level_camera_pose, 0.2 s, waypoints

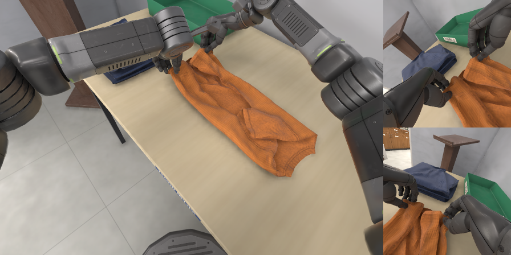R 61 372 562, -34 93 -17, -65 -10 76, 0, tips 16 47 121, 20 58 126, 4 54 124, -13 51 122, -28 53 110. L -42 390 482, 9 99 10, 40 5 -92, 2, tips 16 -43 122, 21 -60 126, 4 -59 125, -12 -54 122, -27 -55 109. Base. Head -9 46. Camera 442, 2 83 56, 100 -3 0
R515593391466593483435490576000t500500500i500500500m500500500r500500500l500500500 L490597371509599510540505408002t500500500i500500500m500500500r500500500l500500500 B500500500 E500500

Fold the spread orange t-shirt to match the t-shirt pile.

R517588389467593485437490577000t503520489i500482493m501495498r500501500 L491592369512598514541508409000t502477489i499518493m501509496r500502500l500501500
